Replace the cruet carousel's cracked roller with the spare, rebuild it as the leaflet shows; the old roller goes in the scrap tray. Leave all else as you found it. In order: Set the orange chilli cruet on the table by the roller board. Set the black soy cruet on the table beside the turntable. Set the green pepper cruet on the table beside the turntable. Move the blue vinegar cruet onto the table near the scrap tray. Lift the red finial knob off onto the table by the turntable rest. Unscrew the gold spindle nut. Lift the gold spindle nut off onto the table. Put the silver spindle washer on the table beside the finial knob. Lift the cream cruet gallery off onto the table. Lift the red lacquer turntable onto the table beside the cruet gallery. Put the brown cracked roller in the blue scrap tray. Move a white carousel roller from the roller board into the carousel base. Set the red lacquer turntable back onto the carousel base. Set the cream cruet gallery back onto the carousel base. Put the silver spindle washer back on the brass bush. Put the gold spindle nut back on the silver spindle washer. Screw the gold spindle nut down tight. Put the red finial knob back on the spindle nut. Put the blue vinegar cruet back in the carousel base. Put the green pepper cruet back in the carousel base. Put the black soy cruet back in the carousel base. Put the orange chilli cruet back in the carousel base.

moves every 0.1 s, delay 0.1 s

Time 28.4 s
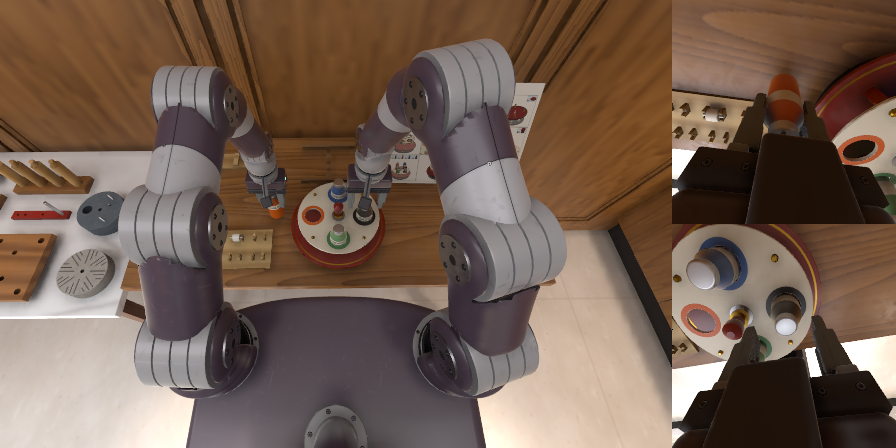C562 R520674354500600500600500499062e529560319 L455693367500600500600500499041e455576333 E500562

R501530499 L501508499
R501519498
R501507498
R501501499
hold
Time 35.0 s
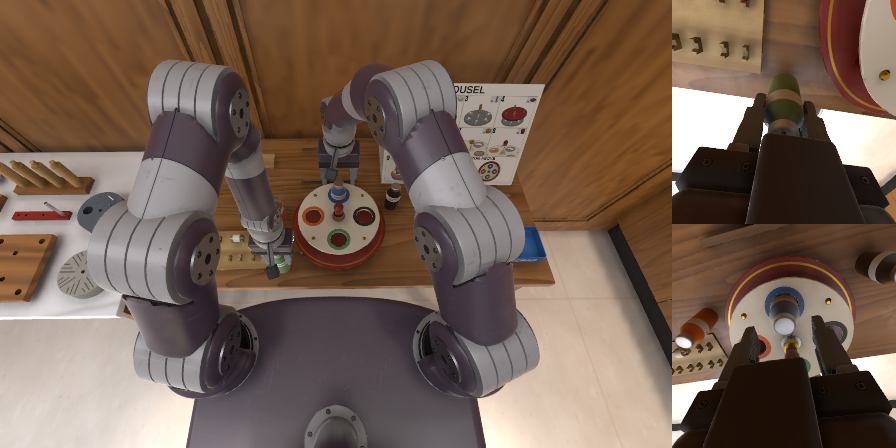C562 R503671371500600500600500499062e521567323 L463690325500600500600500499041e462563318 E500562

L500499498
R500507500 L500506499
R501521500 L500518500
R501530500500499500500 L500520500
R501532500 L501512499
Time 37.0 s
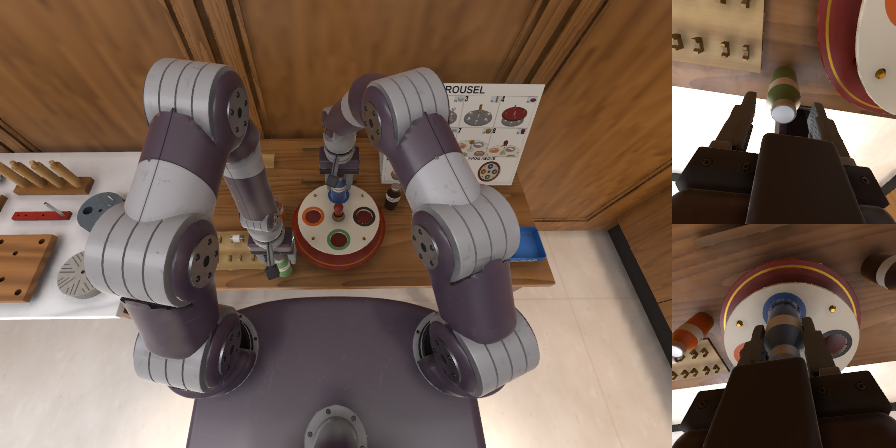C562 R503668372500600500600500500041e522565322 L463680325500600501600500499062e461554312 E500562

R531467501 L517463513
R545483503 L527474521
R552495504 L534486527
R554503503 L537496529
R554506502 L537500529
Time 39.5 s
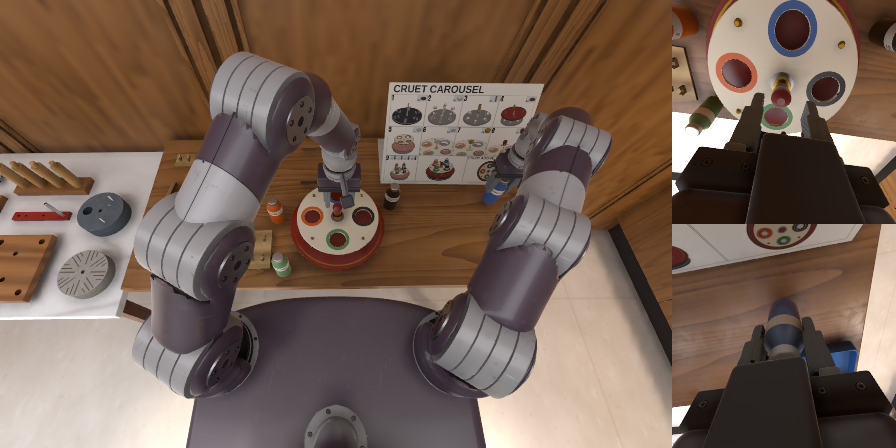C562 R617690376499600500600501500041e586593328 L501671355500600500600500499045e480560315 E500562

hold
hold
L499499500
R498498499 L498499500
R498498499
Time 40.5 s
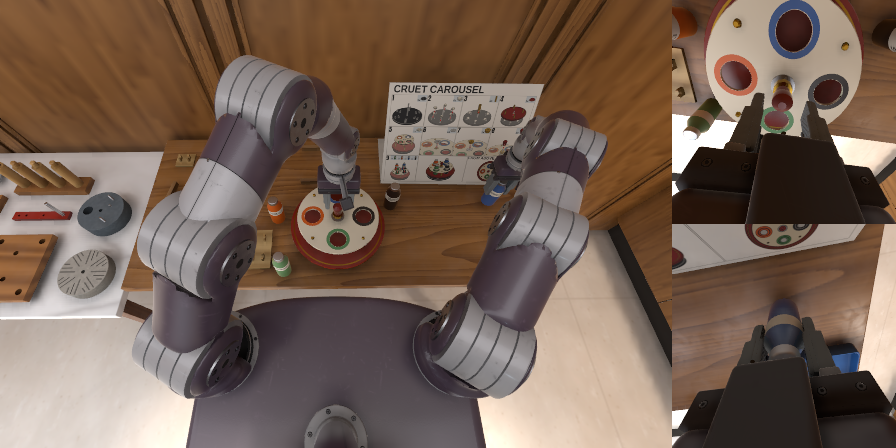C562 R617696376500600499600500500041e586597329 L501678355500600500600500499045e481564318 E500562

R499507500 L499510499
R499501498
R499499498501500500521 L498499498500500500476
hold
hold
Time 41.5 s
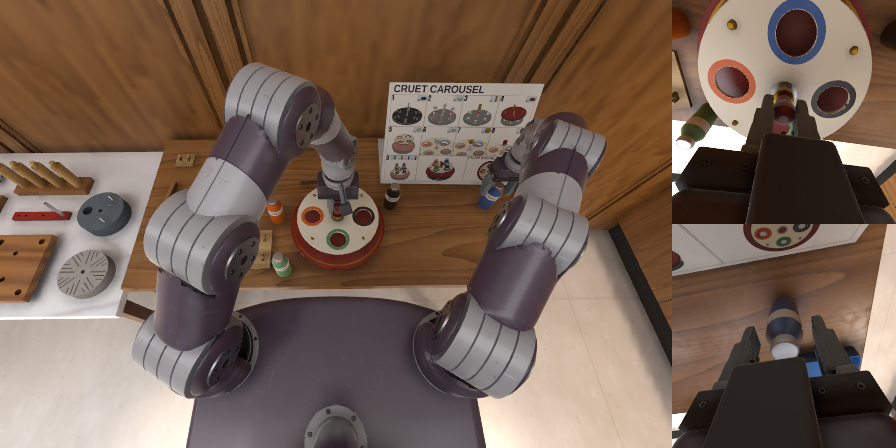C562 R617688376500600501600500500062e585591328 L500677355500600499600500499025e480564318 E500562

R493446497500503500483 L472493526
R477458495499511500500 L466503532
R461472493499519500500 L464510534
R452486490500523501500 L464513533
R448496488500526501500 L464513533
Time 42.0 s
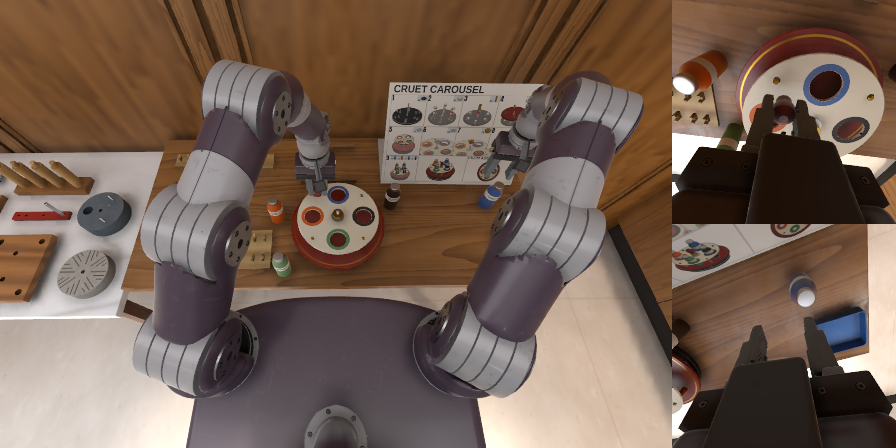C562 R600670373501600501595499470045e576571323 L481680374501600499600499499025e470571328 E500562

R447501487499527501500 L465514532
R446503488500527501500 L465516533
R446504488500526501500 L466519532
R446504487500526501500 L469524530
R446504488500526501500 L477533522
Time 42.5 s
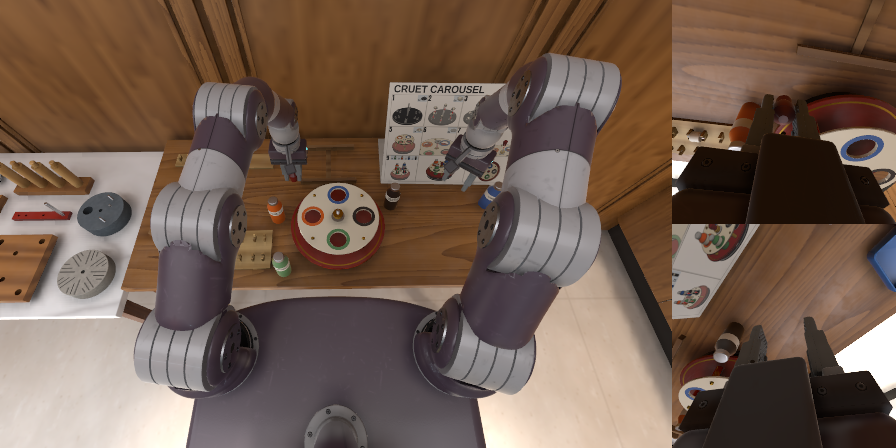C562 R571672367502600501569499428045e561563322 L464691392500600499600500499025e460587338 E500562

R446504488500527502500 L485539513
R447504488500527502500 L493525506
R447504487500527501500 L498508501
R447504487500526501500 L500500498
R446504487500526502500
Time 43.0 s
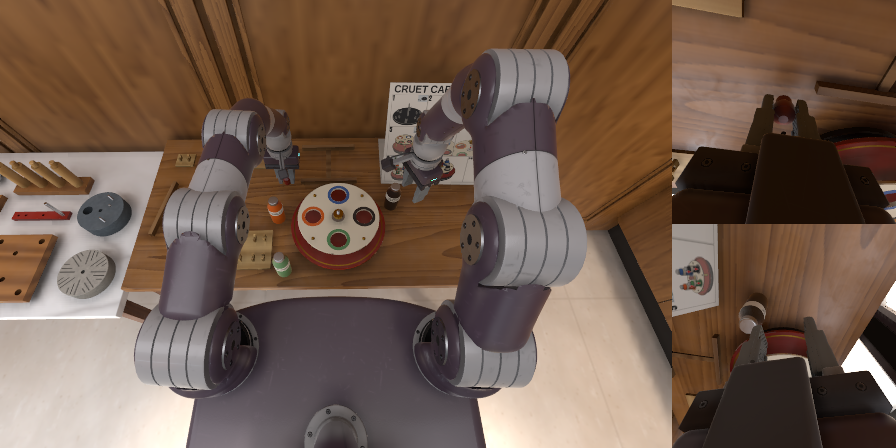C562 R542675362501600500525500403045e544561321 L461700394500600500600500499025e458599341 E500562

R446504488500526502500
R446504488500527501500
R447504488500527501500
R447504488500526502500
R446504487500527502500
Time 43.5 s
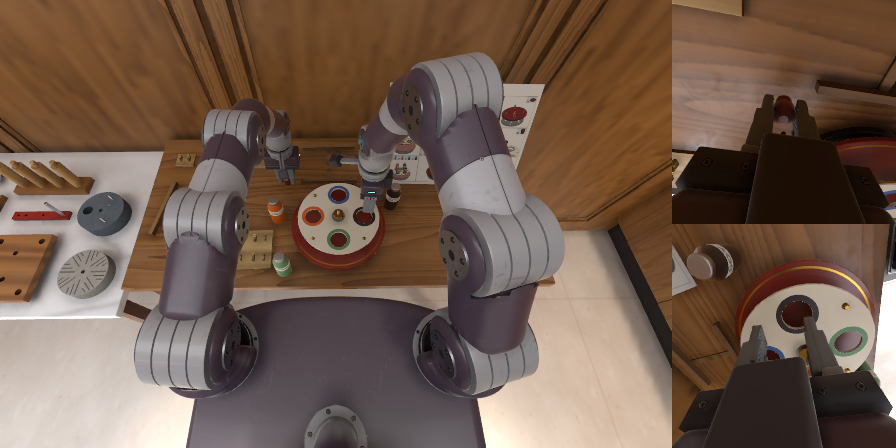C562 R514677356501600500475500403045e527562319 L461700394500600500600500499025e458599341 E500562

R450504488500525501500
R469502492500515501500
R490500497501505501500
hold
hold
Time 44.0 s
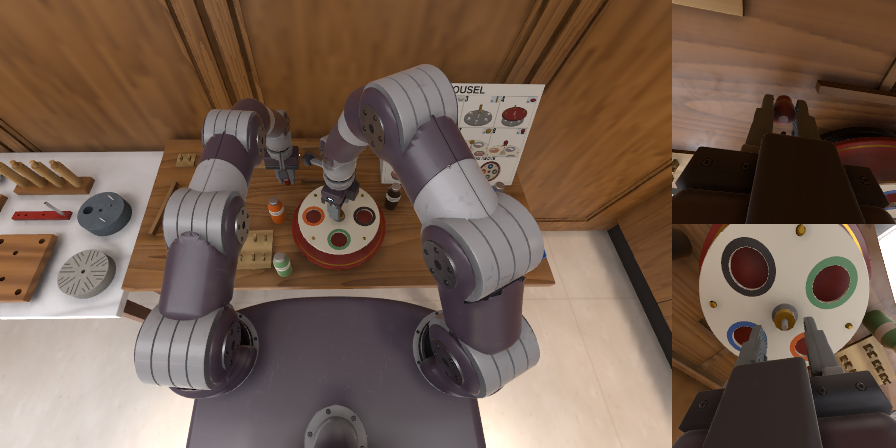C562 R503678354501600501457501410045e519564317 L461700394500600500600500499025e458599341 E500562

hold
hold
hold
hold
R501500499 L501498499
hold
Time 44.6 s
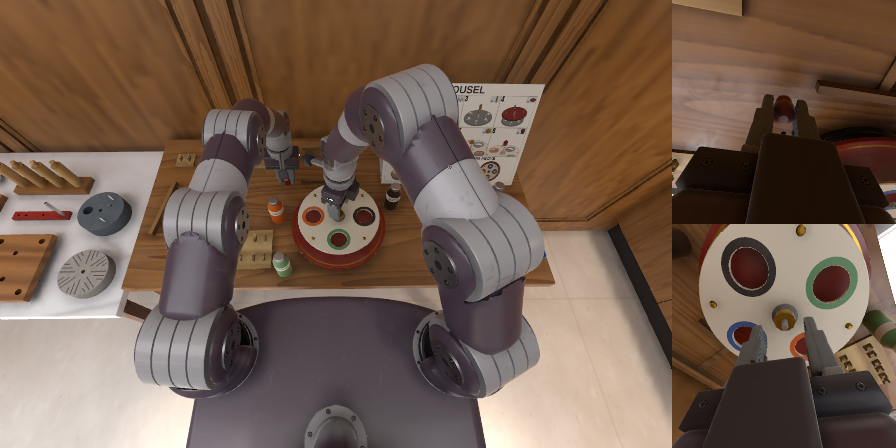C562 R503678354500600501458501409045e520564317 L461700394500600500600500499025e458599341 E500562

R501499499
hold
R500506499 L500506499
R500519499499500500500 L500517498
R500522499 L500520499501500500500
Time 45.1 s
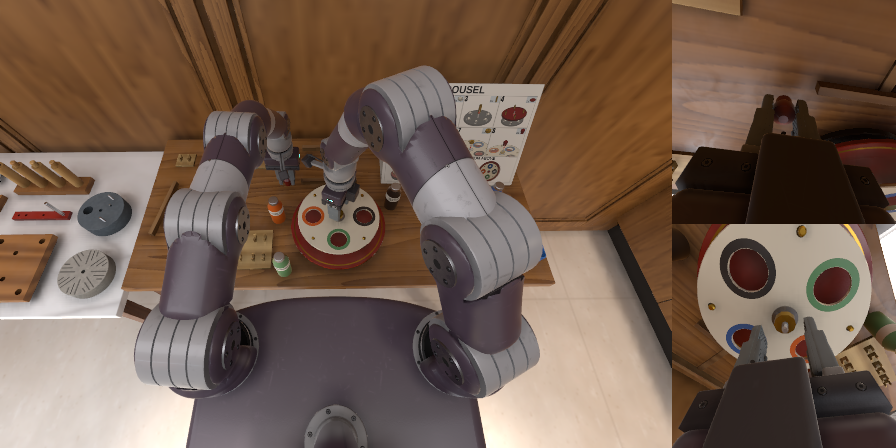C562 R503684354501600499458500409045e519567319 L461705394500600499600500499025e458602342 E500562

R500514499 L500513500
R500505498 L501504499
hold
R501499499501500501474 L500500498500500500520
L500500499
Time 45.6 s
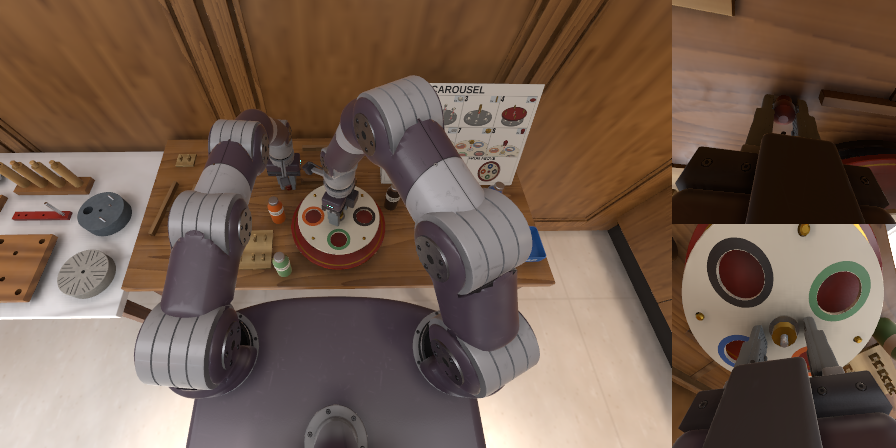C562 R503686354500600500458500409045e518570320 L461708395500600500600500499044e458605342 E500562

R500500499500500500500
hold
R500499499500487500500 L500487499
R500499499500463500500 L500466499
R500499499500446500490 L499454495
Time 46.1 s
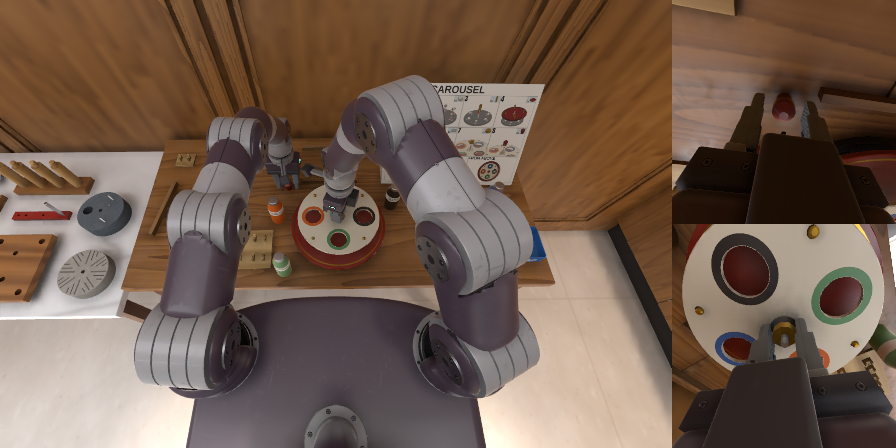C562 R503686354500600500482500402027e518570320 L461701394500600500600500499045e458599341 E500562

R500499499500442499500 L495453486
R500499499500442499500 L490461475
R500499499500441500500 L486471464
R500499499500441500500e499499504 L483480456e494477490
R500499499500441500500 L482486453
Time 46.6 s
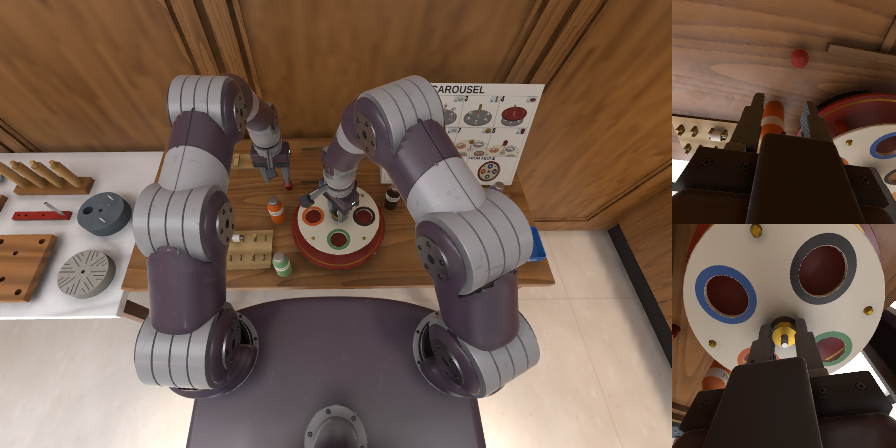C562 R503686354500600500581500441027e518570321 L456684380500600501600500499045e454575332 E500562

R500499499500441500500 L482488451
R501499499501441500500 L482489451
R501499499501442500500e501500499 L482490453e488475483
R501499499500441499500 L482490452
R501499499500442499500 L487493463
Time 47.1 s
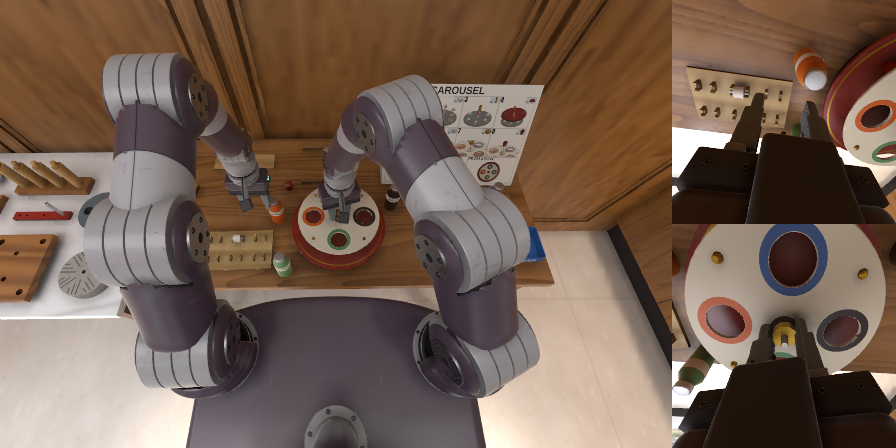C562 R503687354500600499582501557027e518571321 L445679352500600501600500499045e448561321 E500562

R501499499501441499500 L494497481
R501499499501441499500
R501499499501441499500
R502499499501442500500
R502499499501442500500
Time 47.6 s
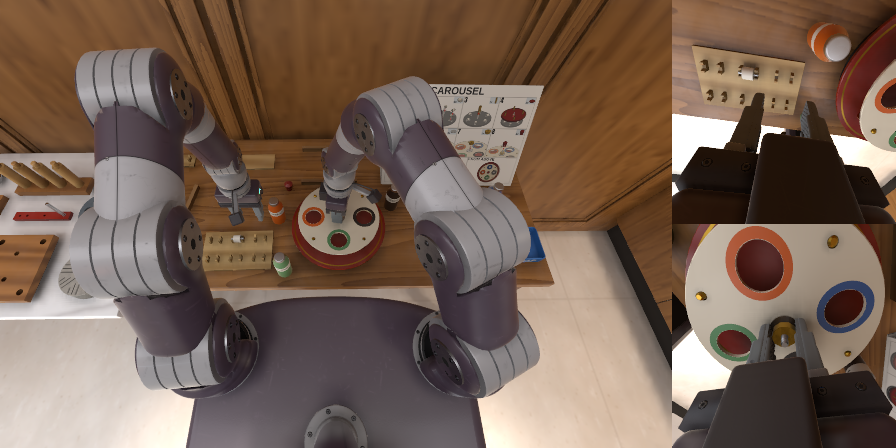C562 R503687354500600499496501600027e518571321 L444679350500600500600500499045e447559319 E500562

R502499499501441500500
R501499499501442500500
R501499500501442500500
R501499500501441500500
R501499500502441500500
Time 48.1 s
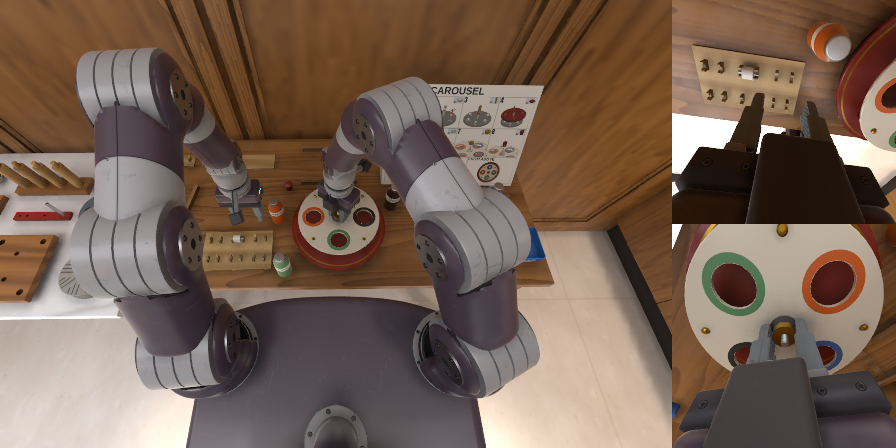C562 R503687354500600499404501528027e518571321 L444679350500600500600500499045e447559319 E500562

R501499500502442500500 L500499499
R501499500501455500500
R501499500500479500500
hold
hold
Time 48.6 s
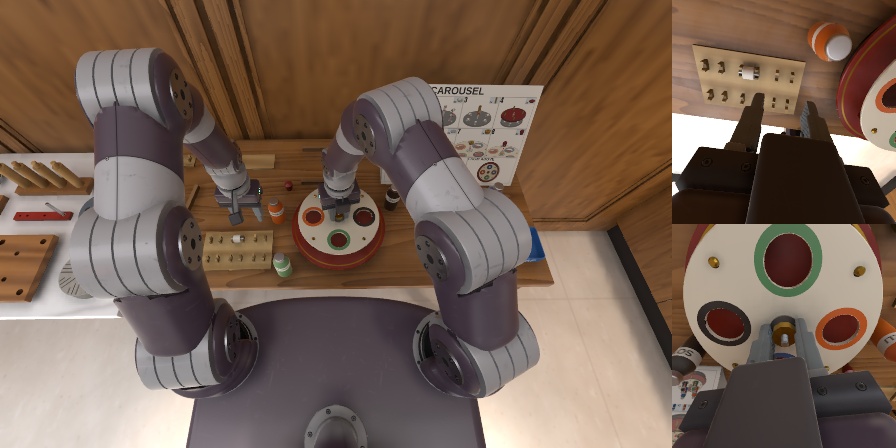C562 R503687354500600500403500477027e518571321 L444679350500600500600500499045e447559319 E500562

R501499500500525500515
R501499500500550500506
R501499499500558501500
R500500499500559501500
R500499499500559500500
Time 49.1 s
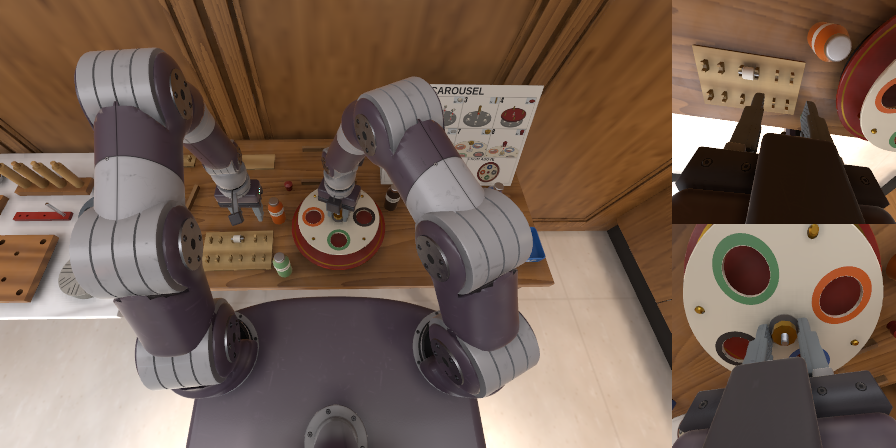C562 R503687354500600500424500565033e518571321 L444679350500600500600500499045e447559319 E500562

R501499499500558500500
R501499498500558500500
R501499498499559500500
R500499499499558500500
R500500500500559500500
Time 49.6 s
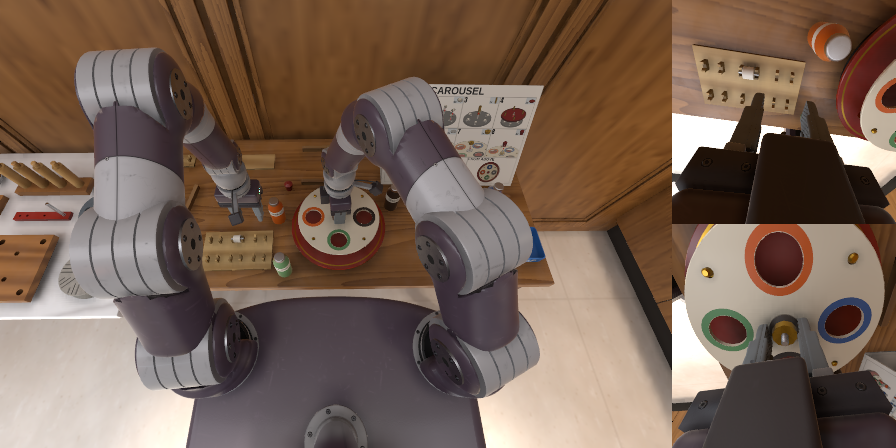C562 R503687354500600499524500597033e518571321 L444679350500600500600500499045e447559319 E500562

R501500499500558501500
R501499499500558501500
R501499499500559500500
R501499499500559500500
R500499499500558500500
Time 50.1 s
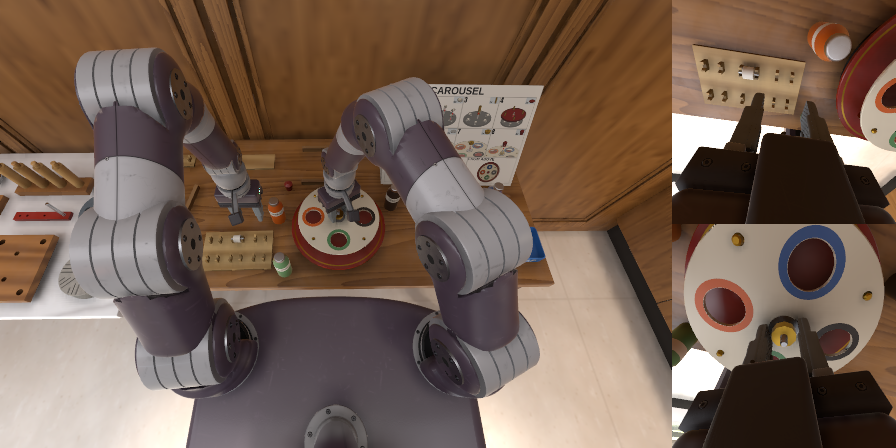C562 R503687354500600500595500530033e518571321 L444679350500600500600500499045e447559319 E500562

R500499499500558501500
R501500499500558501500
R501499499500558500500
R501499499500559500500
R500499499500558501500
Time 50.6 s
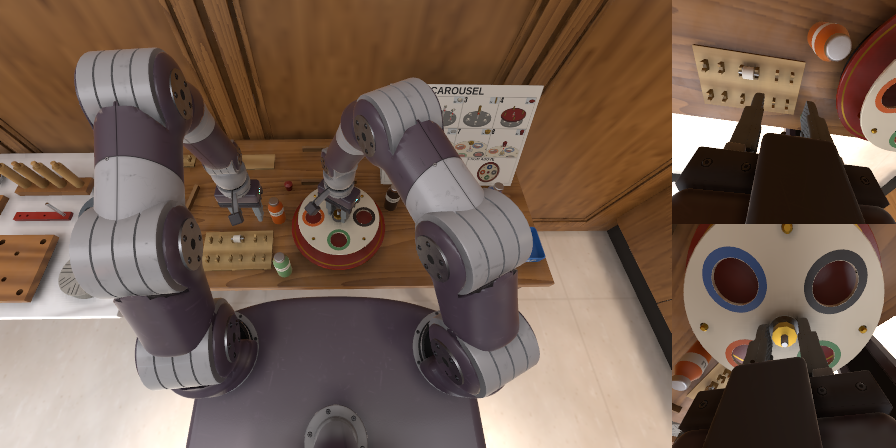C562 R503687354501600500569499428033e518571321 L444679350500600500600500499045e447559319 E500562

R500499499500558501500
R501499499500558500500
R501499499500558500500
R500499499500558501500
R500499499500558500500
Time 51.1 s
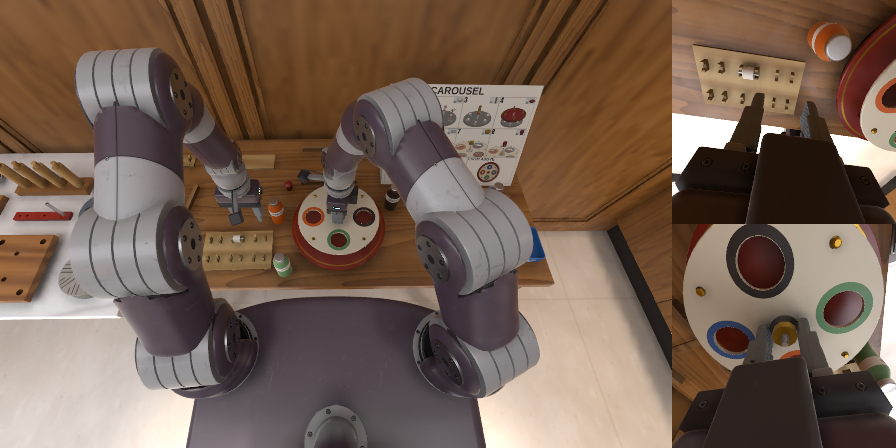C562 R503687354500600499466499406033e518571321 L444679350500600500600500499045e447559319 E500562

R501500499500551500486
R501500499501509500500
R501499499501464500500
R501499499500445500500
R501499499500442500492
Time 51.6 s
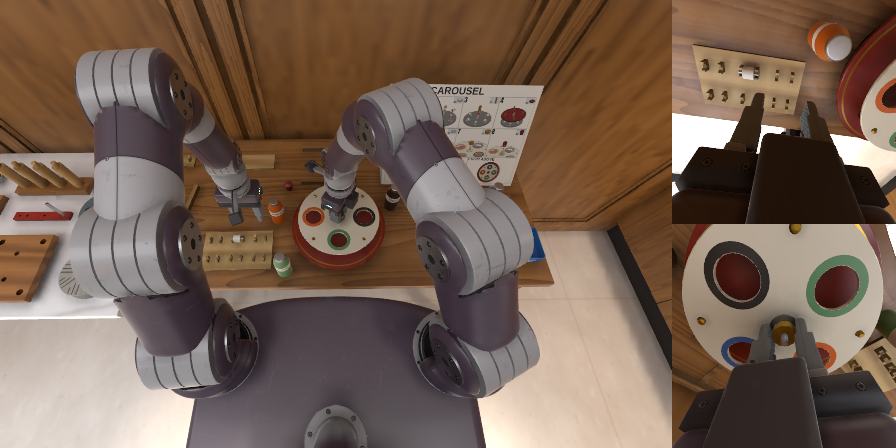C562 R503687354500600499471499404027e518571321 L444679350500600500600500499045e447559319 E500562

R501499499501441500500
R501499499501441500500
R501499499501442500500
R501499499501442500500
R501499499501441500500
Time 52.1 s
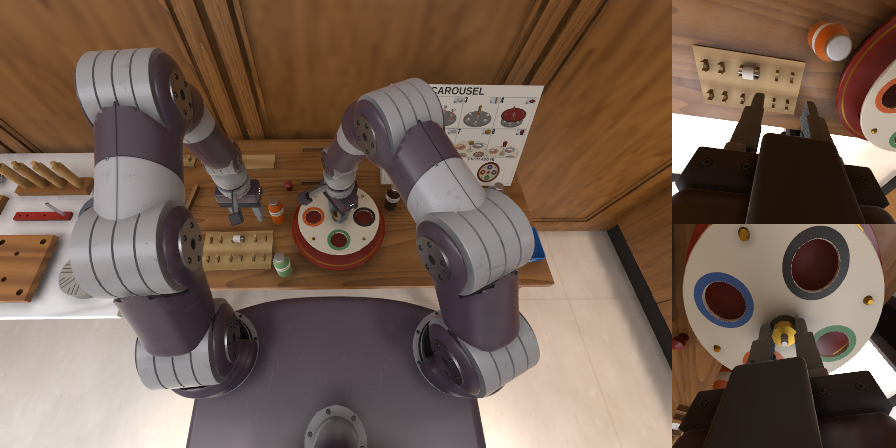C562 R503687354500600500574500433027e518571320 L444679350500600500600500499045e447559319 E500562

R501499499501441500500
R501499499500441499500
R501499499500443499500
R501499499500442500500
R501499499501442500500
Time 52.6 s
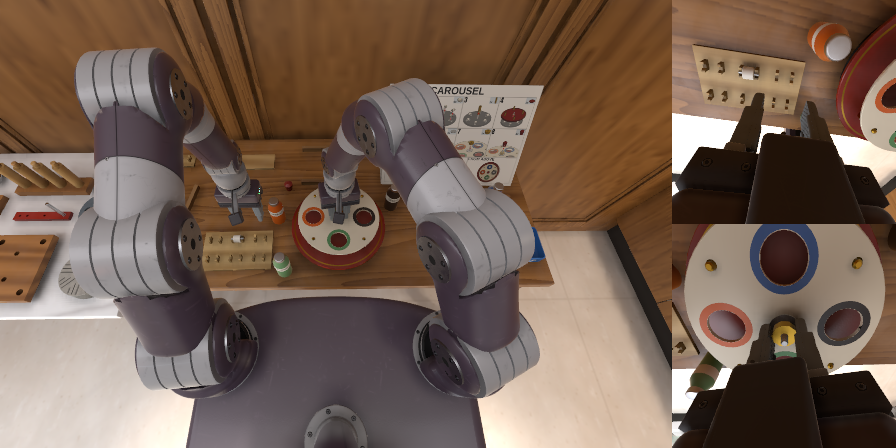C562 R503687354500600499592500538027e518571320 L444679350500600500600500499045e447559319 E500562

R501499499501442500500
R501499499501441499500
R501499499501441499500
R501499499501441499500
R501499499501442499500
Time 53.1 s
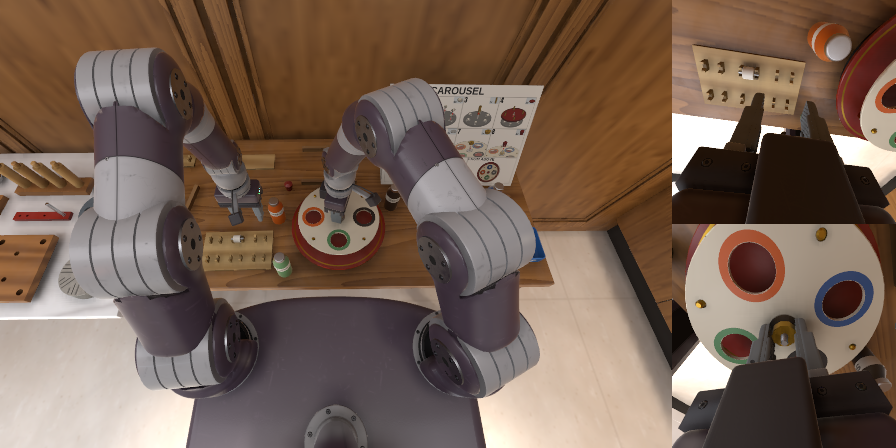C562 R503687354500600499507501600027e519571320 L444679350500600500600500499045e447559319 E500562

R501499499501441500500
R501499499501441500500
R501499499501442500500
R501499499501442500500
R501499499501442500500
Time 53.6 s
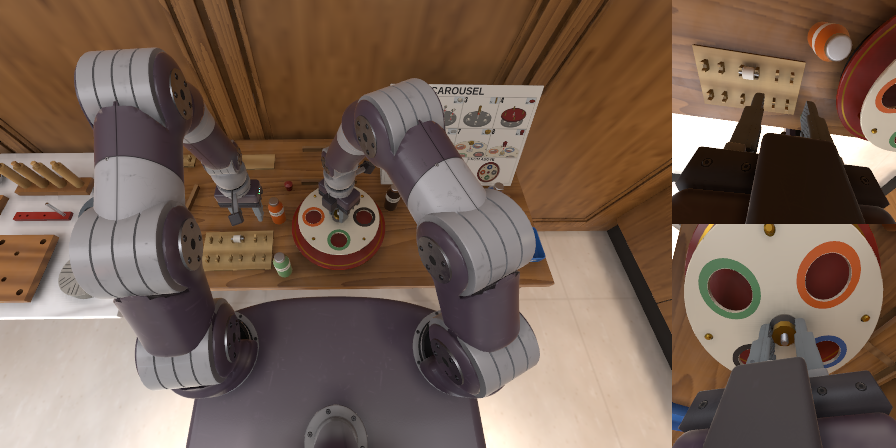C562 R503687354500600500413500550027e519571320 L444679350500600500600500499045e447559319 E500562

R501499499500441500500
R501499499500449500515
R501499499500491500507
R501499499500536500500
R500499499500555500500
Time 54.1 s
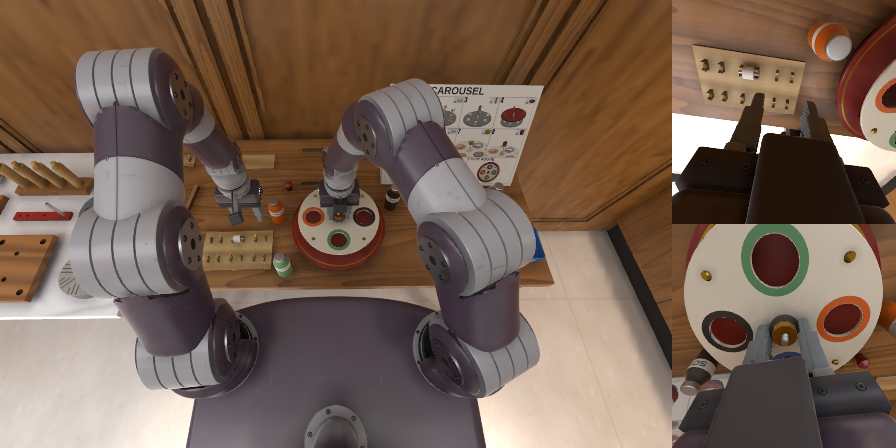C562 R503687354500600499403500524034e518571320 L444679350500600500600500499045e447559319 E500562

R500499499500558500500
R501499499500559500500
R501499499500558500500
R501500499500559500500
R500500499500559500500
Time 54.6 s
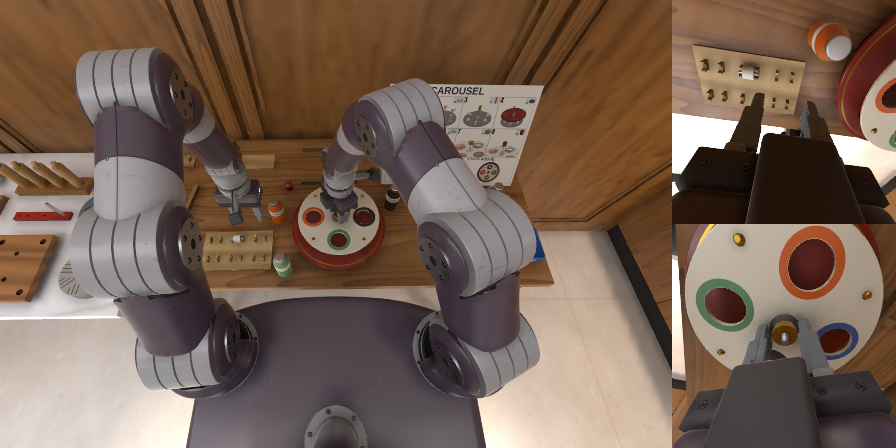C562 R503687354500600500481500598034e518571320 L444679350500600500600500499045e447559319 E500562

R500499499500558500500
R501499499500558501500
R501499499500558501500
R501499499500558500500
R500499499500558500500
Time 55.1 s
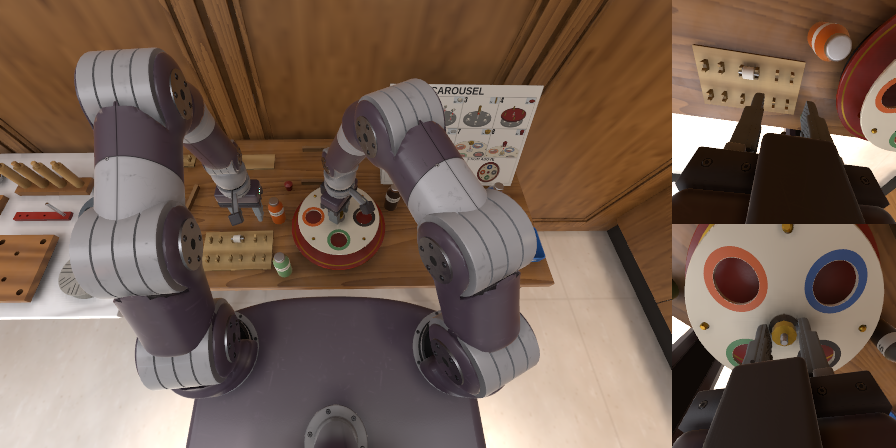C562 R503687354500600500573500569034e518571320 L444679350500600500600500499045e447559319 E500562

R500499499500558501500
R501499499500558501500
R501499499499559500500
R500500499499558500500
R500500499500558501500
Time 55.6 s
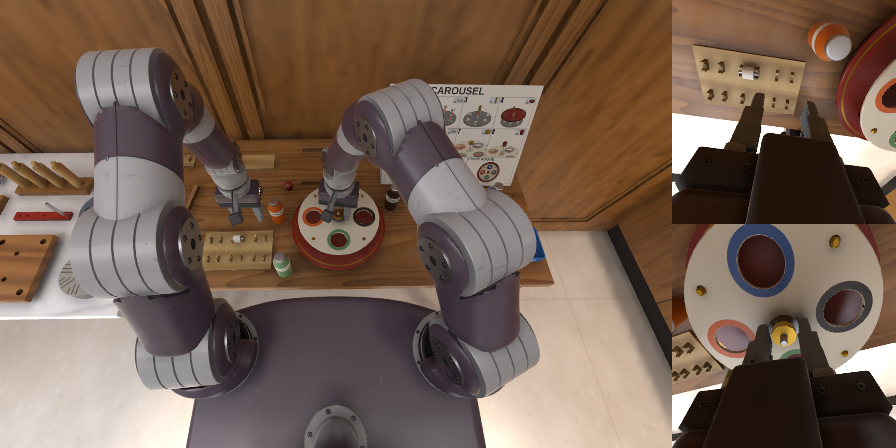C562 R503687354500600499589499455034e518571320 L444679350500600500600500499045e447559319 E500562

R501499499501558501500
R501499499500559500500
R501499499500559500500
R500499499500558500500
R500499499500558501500
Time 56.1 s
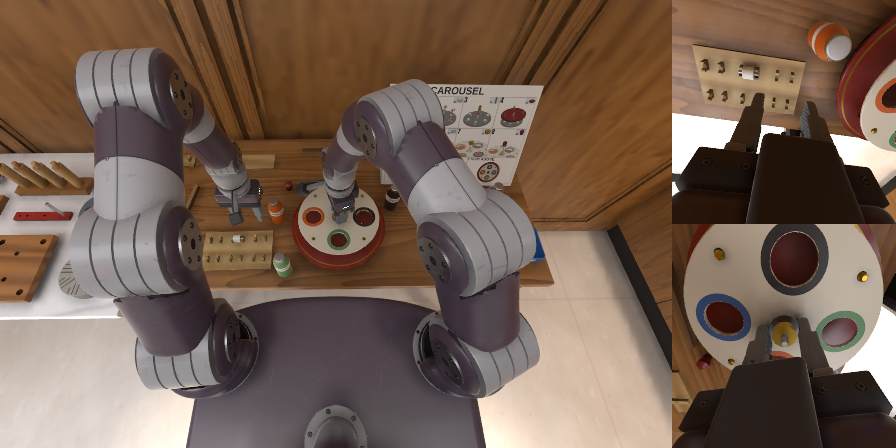C562 R503687354500600500509499400034e518571320 L444679350500600500600500499045e447559319 E500562

R501499499500559501500
R501499499500558500500
R501499499500554500500
R500499499500533500500
R500499499500512500500
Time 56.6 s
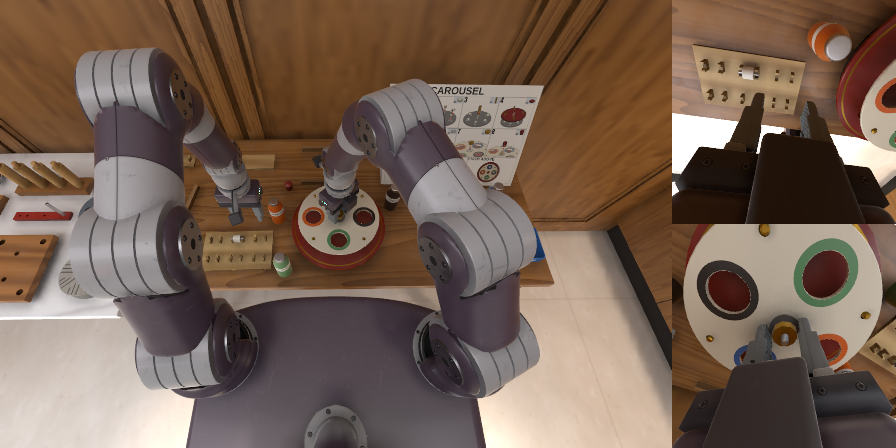C562 R503686354500600499423500436034e519571320 L444679350500600500600500499045e447559319 E500562

hold
R501500499
hold
hold
R501499499
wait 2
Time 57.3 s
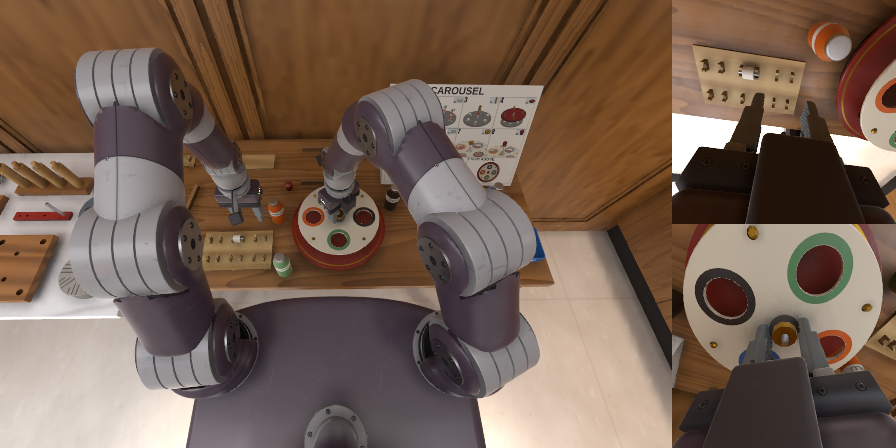C562 R503687354500600499423500436034e519571320 L444679350500600500600500499045e447559319 E500562

R501499499501475500486
R501499499501450500500
R501499499500442500500
R501499499500442500500
R501499499500442499500
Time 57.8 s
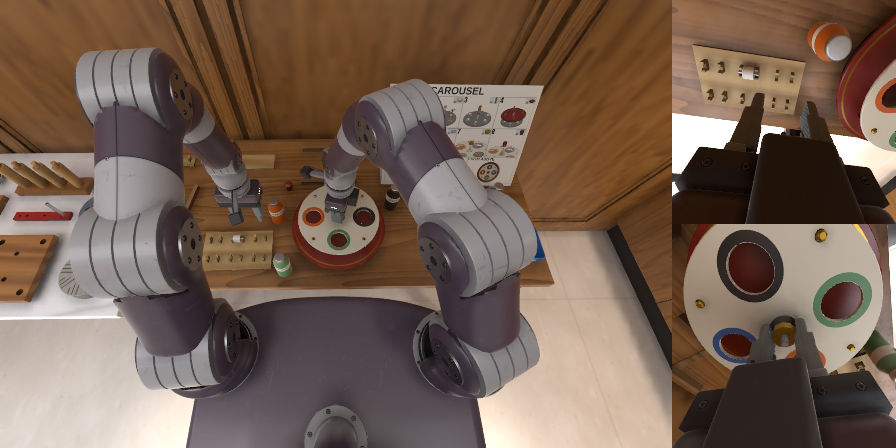C562 R503687354500600500494500400026e519571320 L444679350500600500600500499045e447559319 E500562

R501499499500441499492
R501499499500442500500
R501499499500442500500
R501499498500442500500
R501499498500442500500
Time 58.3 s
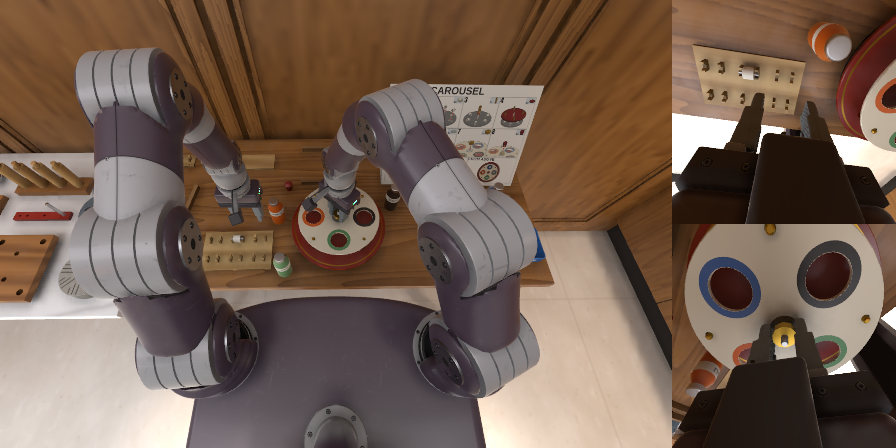C562 R503687354500600500587500451026e519571320 L444679350500600500600500499045e447559318 E500562

R501499498500442500500
R501499498500442499500
R502499498500441499500
R502499498500441500500
R502499498500442500500
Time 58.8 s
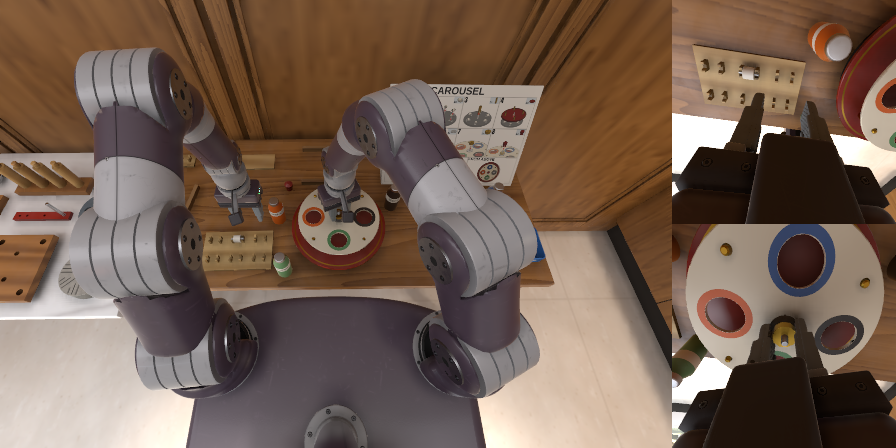C562 R503686354500600500575501566026e519571320 L444679350500600500600500499045e447559319 E500562

R502499498501442499500
R502499499501441499500
R501499499500442500504
R501499499500442500500
R501499499501442499500
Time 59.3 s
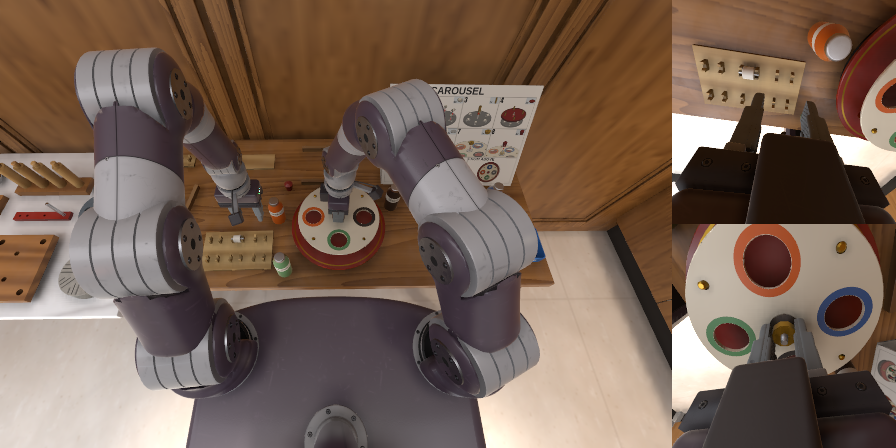C562 R503686354500600499484501599025e519571320 L444679350500600500600500499045e447559319 E500562

R501499499501442499500
R501499499500442500500
R501499499500441500500
R501499499501441500500
R502499499501442500500
